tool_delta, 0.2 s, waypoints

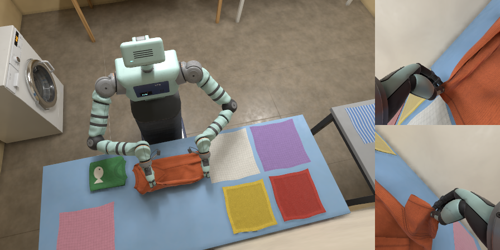R -176 1219 232, 7 95 -30, 23 -31 -92, 0, tips 14 36 102, 19 48 105, 4 46 104. L 108 1292 296, 7 95 -30, -21 31 93, 0, tips 14 -36 102, 18 -48 105, 3 -47 105. Base. Camera 2147, 0 90 43, 100 0 0

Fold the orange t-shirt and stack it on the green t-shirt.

R501473500495498505500t503525486i498480489m500491495 L501508500506500500500t503475485i499520490m501510495 B500500500
